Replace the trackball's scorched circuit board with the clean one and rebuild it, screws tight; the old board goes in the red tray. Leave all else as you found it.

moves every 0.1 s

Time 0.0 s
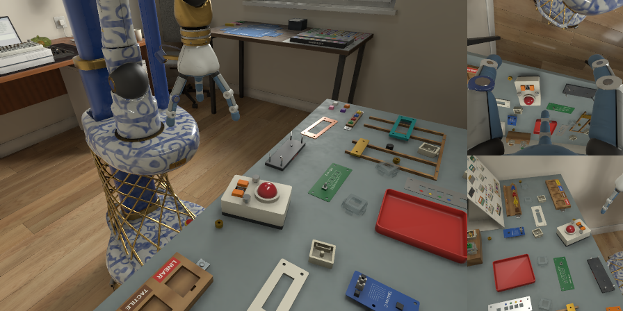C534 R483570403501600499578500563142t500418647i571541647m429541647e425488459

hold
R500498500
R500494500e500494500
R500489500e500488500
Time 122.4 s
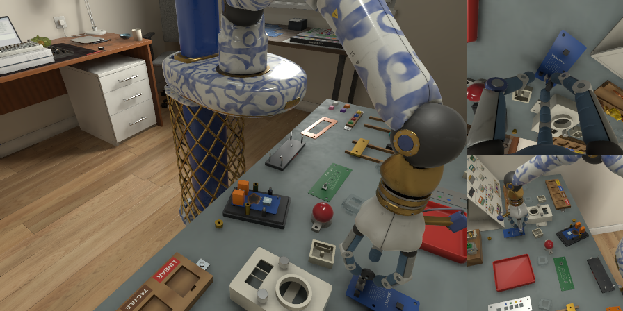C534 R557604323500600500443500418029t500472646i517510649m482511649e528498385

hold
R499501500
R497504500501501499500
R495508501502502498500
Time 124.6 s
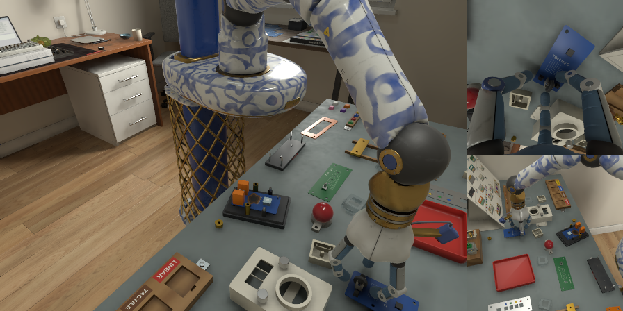C534 R555610323502600502441503419042t500469646i524514647m475514647e526502383

Rt500504500
R500498500m501500500
R500488500
R498479502
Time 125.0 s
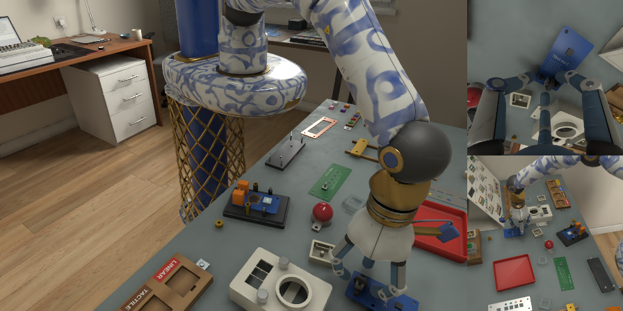C534 R555608323502600502441503419039t500473646i524514647m476514647e526501384

R491474511500498500500
R483476521500496500500
R475485531500495500500e480462513
R469495538500495500500e478465513
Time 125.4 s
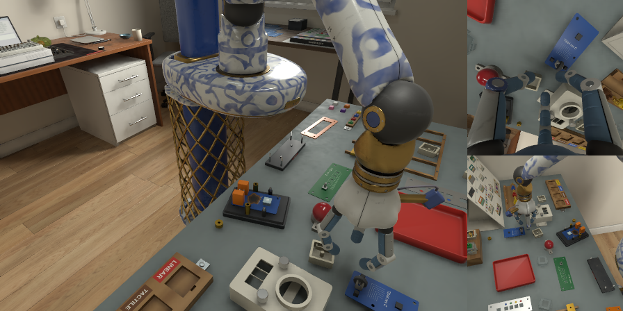C534 R549599331502600501445502417039t500473646i524514647m476514647e521486388

R467500541500494501500e479469514
R467500541500494501500e481472515
R467500541501493500500e482475515
R466499541501493500500e482477515
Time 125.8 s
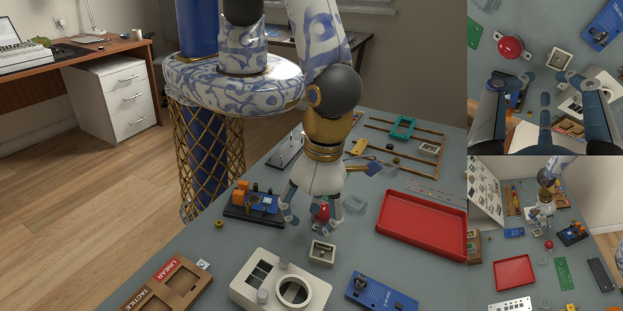C534 R535600348501600500453501412039t500473646i524514647m476514647e513474394

R466500541501494501500e483479515
R467500541500494501500
R467500541500494501500
R467500540500494500500
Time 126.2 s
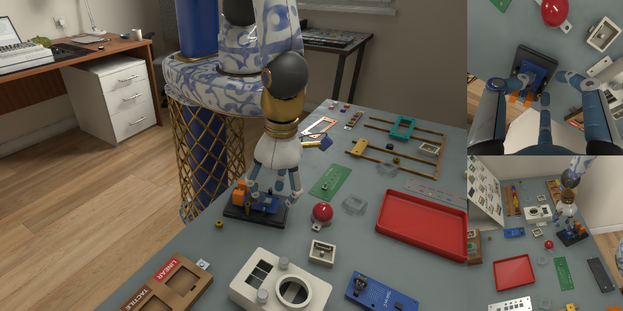C534 R520600365500600500461500408039t500473646i524514647m476514647e506465401

R469500538501494500500
R472500535501495501500
R478500527500496501500
R485499519500497500500
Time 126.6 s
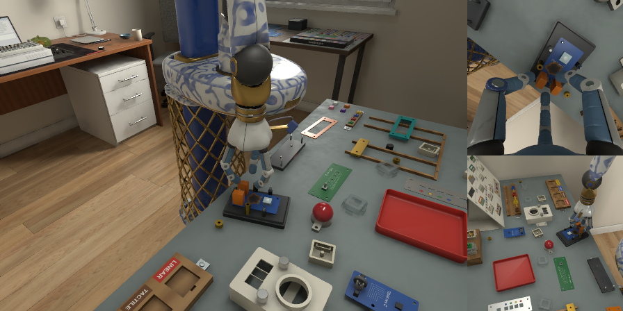C534 R508600379500600499469499405039t500473646i524514647m476514647e501461406

R493500509
R498500502
R500500500
hold
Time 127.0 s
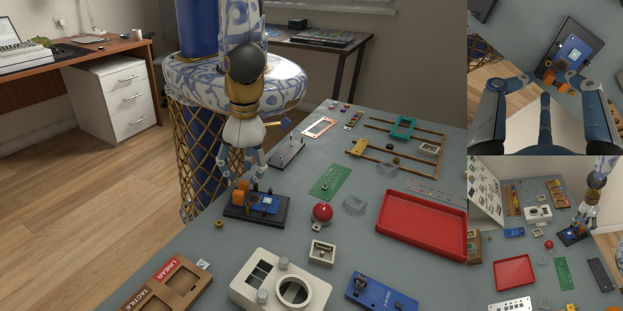C534 R506600381500600500470500405039t500473646i524514647m476514647e499460407

R500501500
R501507501500501501500
R501513501500502501500
R501514501500502500500
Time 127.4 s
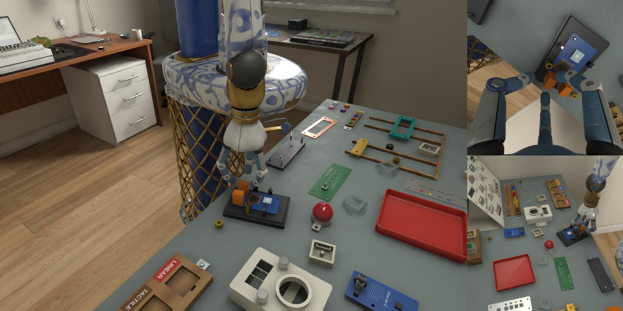C534 R506603382500600500468500405039t500473646i524514647m476514647e501462405

R500511500
R500506500
hold
hold
Ri499499499m501499500
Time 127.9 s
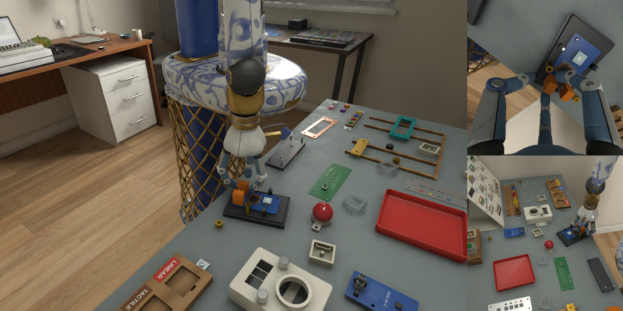C534 R506606382500600500468500405039t500473646i524514647m476514647e502464402

Ri498498501m502498501
Ri498498501m502498501
Ri497499501m502498501
Rm503499500
Ri497499500m503499500
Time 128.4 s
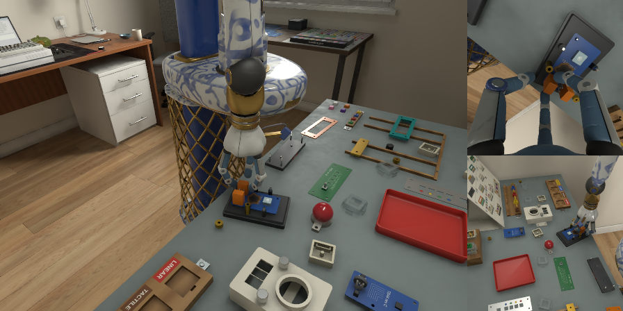C534 R506606382500600500468500405034t500473646i521512648m480512648e502464402

hold
Ri498498500m503498500
Ri498498500
Ri498498500
Ri497499500m503499500
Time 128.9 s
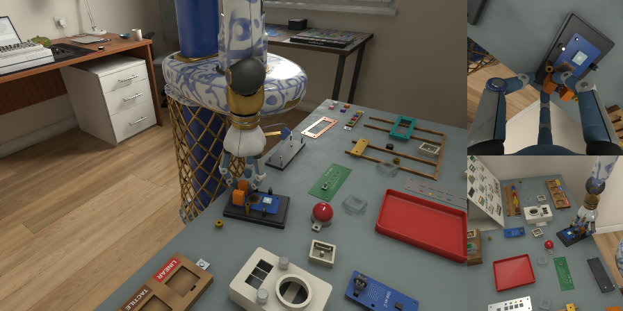C534 R506606382500600500468500405031t500473646i520511648m481511648e502464402

hold
Ri497500500
R500499500
R500494500i497500500
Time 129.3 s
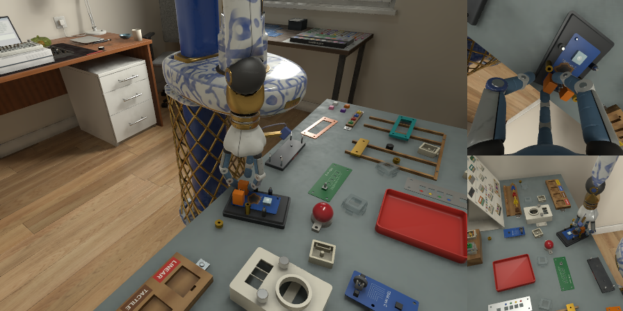C534 R506605382500600500468500405031t500473646i519511649m482510649e502464402

R500488500
R500482500
R502481501
R508485503501502500500
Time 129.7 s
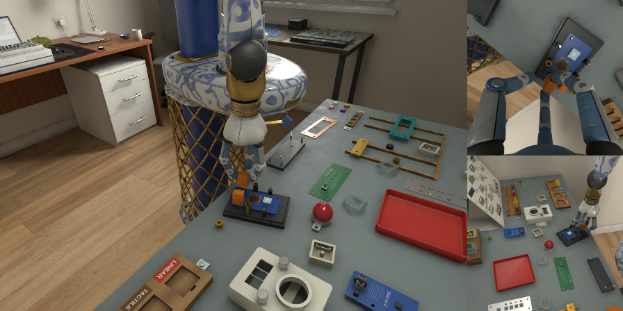C534 R507598382500600500468500405031t500473646i519511649m482510649e500459408

R517491506501503500500
R529497510500505500500
R538501514500507500500
R543503516500508500500
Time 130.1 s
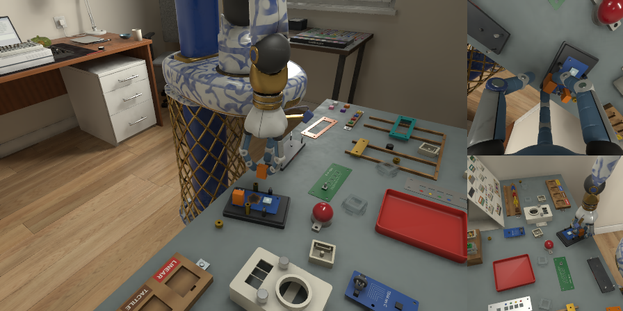C534 R520597387500600500460500408031t500473646i519511649m482510649e509457410

R545504517500509500500
R543507517500508500500
R537511514500507500500
R524515509500505500500
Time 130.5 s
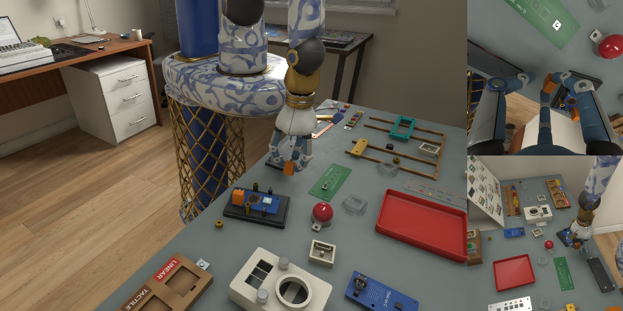C534 R537601394499600500450500414031t500473646i519511649m482510649e526459411

R512517504
R503511501
R500504500
hold
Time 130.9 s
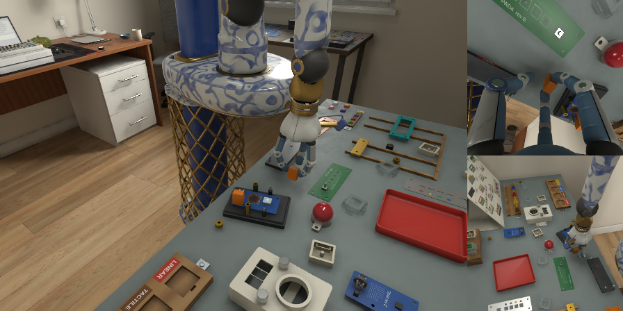C534 R539605394499600500449500414031t500473646i519511649m482510649e531462409

hold
R499505500500500497500
R499510500501499495500
R498511500501499496500
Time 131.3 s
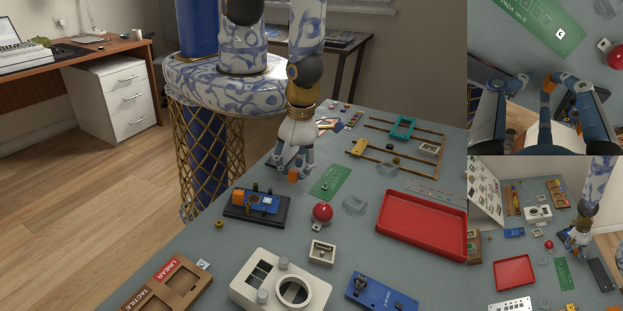C534 R538608394504600501449503414031t500473646i519511649m482510649e528464406

R499510499
R500508500500500499500
R500507500
hold
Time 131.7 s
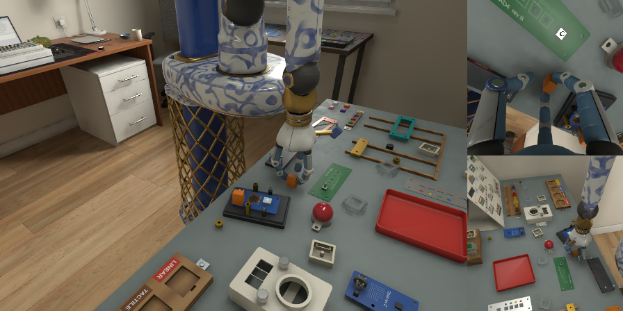C534 R538611394505600501450504414031t500473646i519511649m482510649e527468402

hold
hold
Ri498500499m502500499
Ri499500500m501500500
Ri501500500m499500500
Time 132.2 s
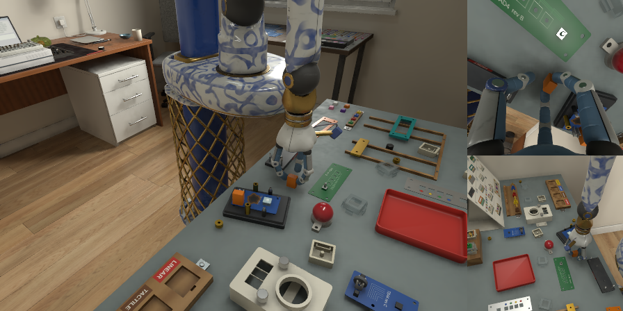C534 R538611394505600501450503414031t500473646i519511649m481510649e527468402

Rt500498500i501501500m499501500
Rt500497500i502501500m498501500
Rt500496500i502502500m498502500
Rt500496500i504503499m495503499
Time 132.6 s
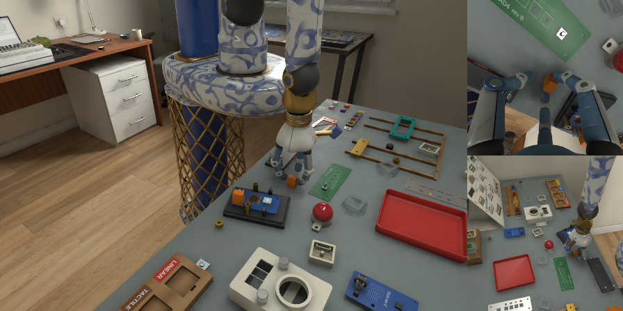C534 R538611394505600501450503414037t500469647i521512649m479512649e527468402

Rt500498500i506503498m494504498
Rt500501500i504502498m496502498
R500494500t500503500i501500498m499501499
R500484500t500504500
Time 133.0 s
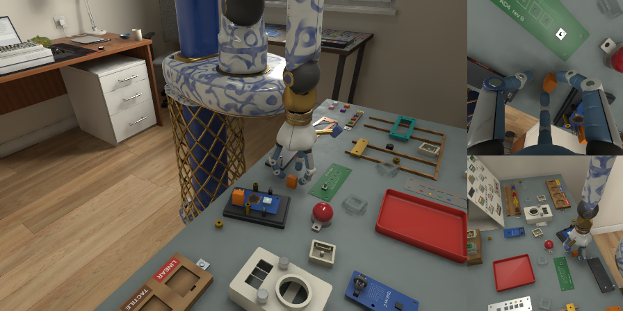C534 R538609394505600501450503414042t500470647i525514647m475514647e527467403

R497475499500493500500t500503500
R493472495499480500500
R488479491499467500500e470485510
R484490488499457500500
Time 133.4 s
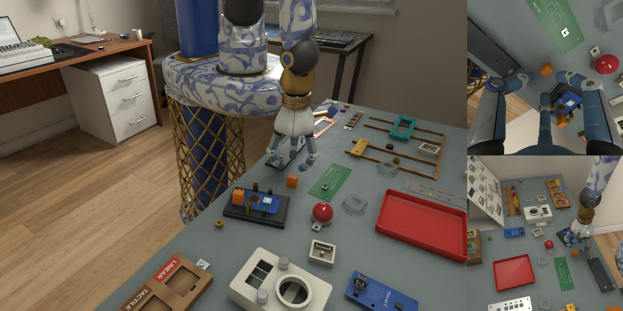C534 R536600392505600501474502403040t500472646i524514647m476514647e518459409

R481498487499453500500
R481500487498451500500
R482500488498451500500
R482500488499451500500
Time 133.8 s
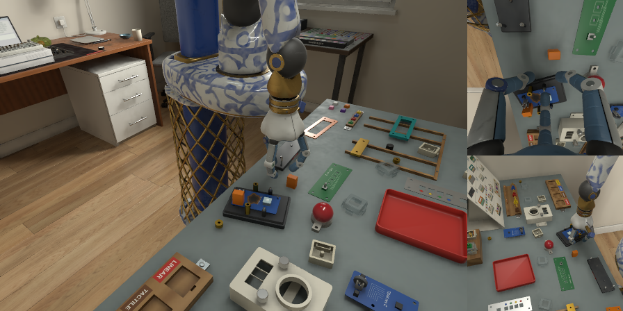C534 R527599386503600501551499414040t500472646i524514647m476514647e506460406

R482500487499452500500
R482500487499452500500
R482500488499451500500e465510498
R482501487499451500500e464511499
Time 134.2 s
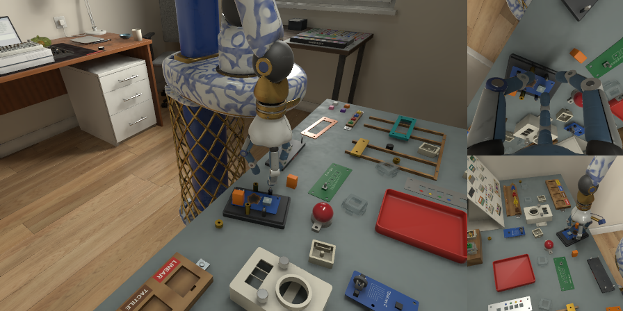C534 R519599380502600501595498468040t500472646i524514647m476514647e492464405

R481500487499451500500e466511500
R482500487499452500500e469511501
R483500488499451500500e470512502
R482501487499451500500
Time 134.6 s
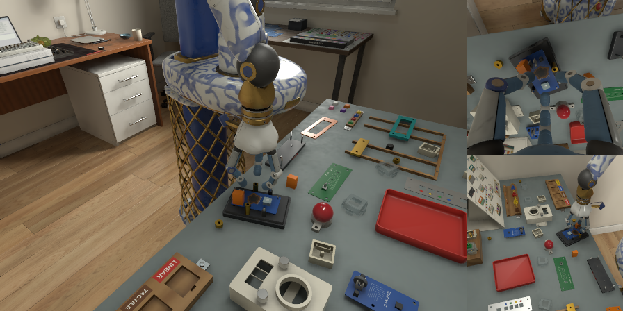C534 R511599375501600501592499538040t500472646i524514647m476514647e478469405

R481500487499451500500
R482500487499451500500
R484500489500454500500
R486500490500461500500e480512504
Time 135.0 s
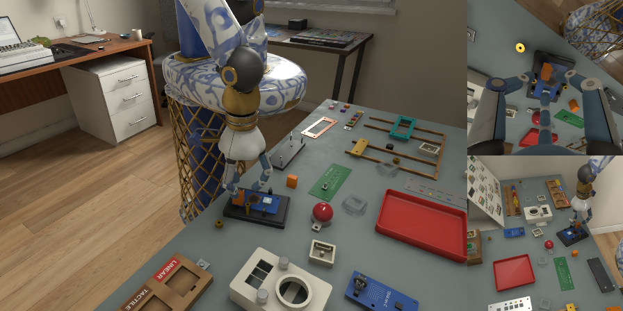C534 R505599370500600500554499584040t500472646i524514647m476514647e467475407

R490500493499473500500e486509503
R495500497499487500500
hold
hold
hold
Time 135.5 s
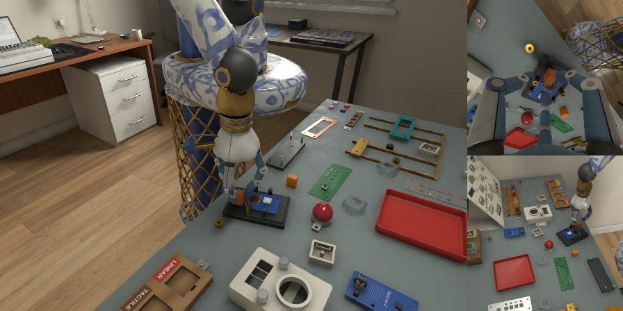C534 R502599368500600500532500595040t500472646i524514647m476514647e463477407

R500507500
R500514499
R500515499
R500511500
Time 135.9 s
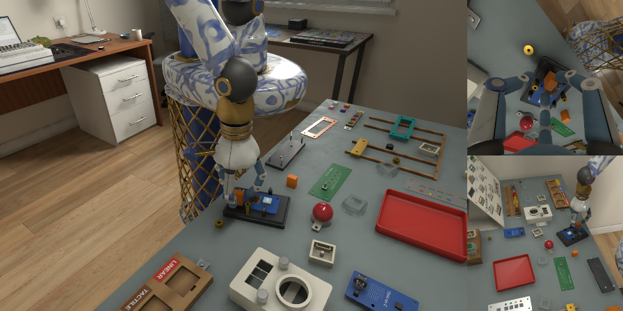C534 R502603368500600500532500595040t500472646i524514647m476514647e463480405

R500506500500499500500
hold
hold
R500500501
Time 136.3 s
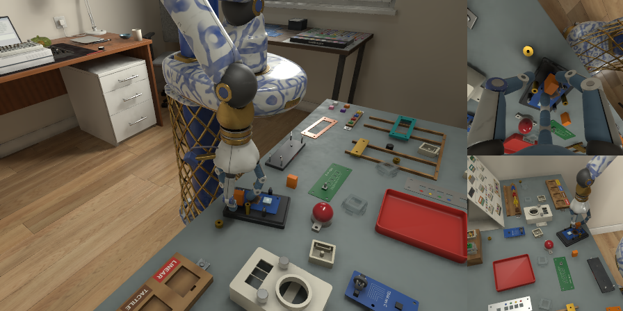C534 R502606368500600500532500595040t500472646i524514647m476514647e463481404

Ri497499501m502499501
hold
Rm502499501
Ri498498501m502499501
